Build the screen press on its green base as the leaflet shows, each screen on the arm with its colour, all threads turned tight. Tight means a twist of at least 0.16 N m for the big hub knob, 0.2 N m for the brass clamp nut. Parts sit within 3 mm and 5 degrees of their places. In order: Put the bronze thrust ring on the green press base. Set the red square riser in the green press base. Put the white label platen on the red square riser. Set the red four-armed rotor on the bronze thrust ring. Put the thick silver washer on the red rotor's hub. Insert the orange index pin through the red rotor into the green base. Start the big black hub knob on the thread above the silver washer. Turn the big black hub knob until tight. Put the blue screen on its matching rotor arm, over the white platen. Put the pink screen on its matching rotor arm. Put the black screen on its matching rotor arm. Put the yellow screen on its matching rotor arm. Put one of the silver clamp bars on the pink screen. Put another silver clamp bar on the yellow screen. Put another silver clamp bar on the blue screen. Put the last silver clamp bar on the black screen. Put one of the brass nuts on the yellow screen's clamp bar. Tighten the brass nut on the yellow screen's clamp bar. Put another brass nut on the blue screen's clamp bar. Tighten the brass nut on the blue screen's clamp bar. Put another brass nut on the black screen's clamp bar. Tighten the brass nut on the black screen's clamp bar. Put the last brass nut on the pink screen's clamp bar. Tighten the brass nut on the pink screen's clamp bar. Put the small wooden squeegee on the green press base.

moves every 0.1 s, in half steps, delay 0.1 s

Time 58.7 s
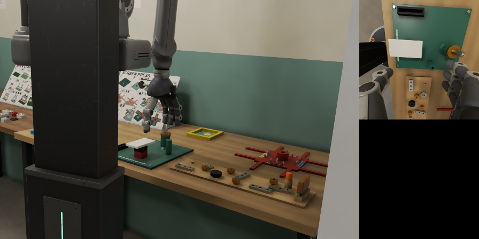C513 R489578577500600500556500583124t500423676i530572678m500571678r470572678e487410570

R602510508500498500500t500507500i500488500m500487500r500488500
R605510509t500508500i500488500m500488500r500488500
R607510509t500509499i500488500m500488500r500488500
R605510509t500509499i500488500m500487500r500488500
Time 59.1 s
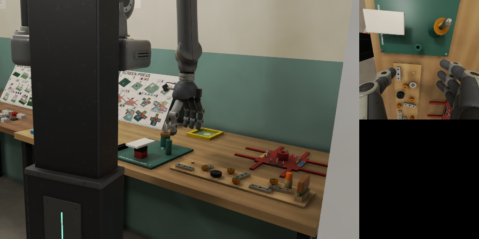C513 R512580579499600500555500584102t500431676i530557678m500556678r470557678e495414568

R603510510t500510500i500488500m500488500r500488500e528530504
R603512510499498498500t500511500i500488500m500495500r500488500
R603512510t500511500i500495500m500495500r500495500
R604510507t500511500i500496500m500496500r500496500
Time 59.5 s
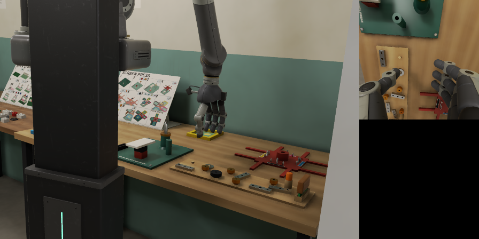C513 R535583582499600499554501584079t500442676i530543678m500544678r470543678e502420569

R604510507t500512500
R605510509t500501500i500499500m500499500r500499500
R603510510501498498500t500504500i500496500m500497500r500496500
R603510510t500503500i500499500m500499500r500499500
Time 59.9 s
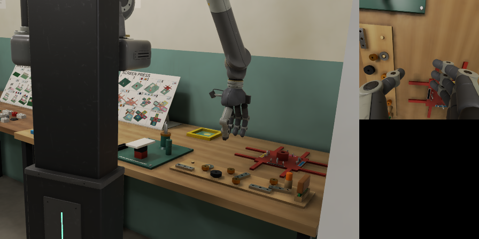C513 R558585584500600499554501584066t500451676i530541678m500541678r470541678e510429569

R603510510t500505500
R605510509t500505500
R604510507t500505500i500498500m500498500r500498500
R602512508502498499500t500511498i500494499m500495499r500494499
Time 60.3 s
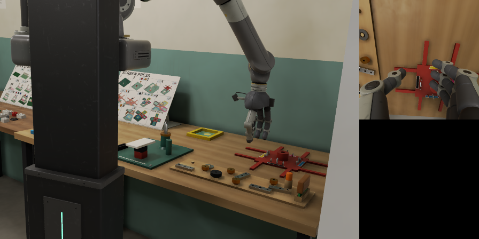C513 R581588586500600499553501585060t500456676i530540678m500540678r470540678e519442567

R602512508t500501500i500501500m500501500r500501500
R596516508i500502500r500502500
R586520508
R560528507501498498500
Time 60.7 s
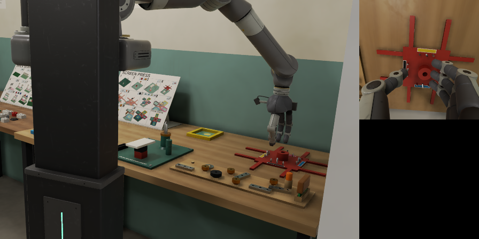C513 R603591588499600500553501585057t500459676i530539678m500539678r470539678e528460563

R535536505
R513528502
R504512501
hold
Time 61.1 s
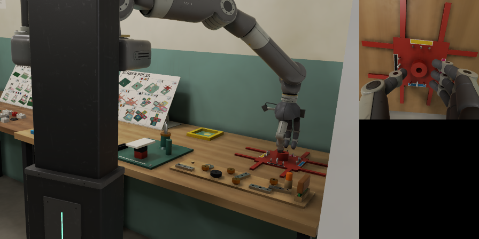C513 R610597589499600500552500585059t500458676i530539678m500540678r470539678e532475559

hold
R500520500
R498540501499502498500
R498544501
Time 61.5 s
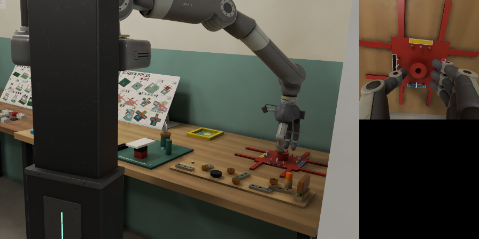C513 R610600589500600500552500585059t500458676i530540678m500540678r470540678e532476559

R501532502502500499500
R500518500
hold
hold
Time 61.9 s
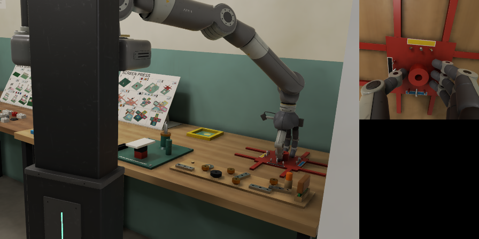C513 R610606589500600500552499585059t500458676i530540678m500540678r470540678e532484558

R500498500t500504500i500496500m500496500r500496500
Rt500505500i500495500m500495500r500495500
Rt500505500i500495500m500495500
Rt500505500i500495500m500495500r500495500
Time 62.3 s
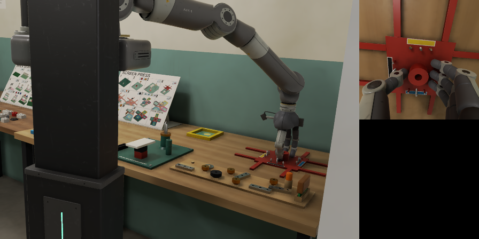C513 R610606589501600501552499585052t500461676i530536678m500536678r470536678e532483558

Rt500505500i500495500m500495500r500495500
Rt500501500i500495500m500495500r500495500
Rt500499500i500495500m500495500r500495500
Ri500495500m500501500r500495500
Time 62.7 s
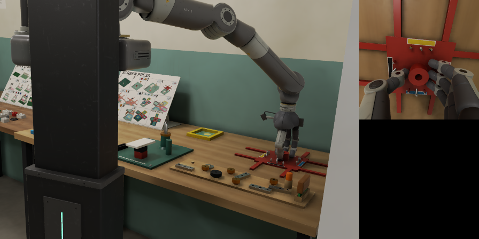C513 R610606589501600501552499585045t500463676i530530678m500532678r470530678e532483558

Ri500495500m500501500r500495500
Ri500495500r500495500
Ri500495500r500496500
Ri500495500r500496500
